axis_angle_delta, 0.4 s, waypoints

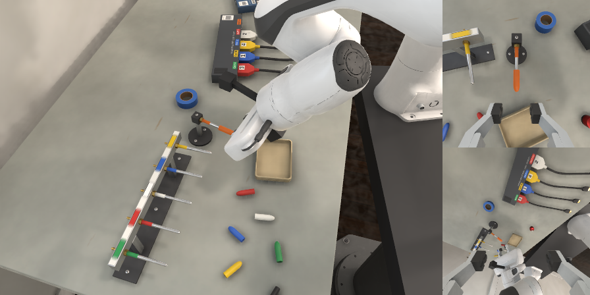R 513 -383 346, 3 8 -100, -92 -39 -6, 80. L 487 -88 112, 54 -26 -80, -43 -90 0, 37. Camera 462 362 646, 10 -59 -80, -99 -9 -6

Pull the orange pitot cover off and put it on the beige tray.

right position: 0.0 0.0 0.0
left position: 2.6 -1.2 -3.6; rotation: -0.10 -0.25 -0.96 0.1
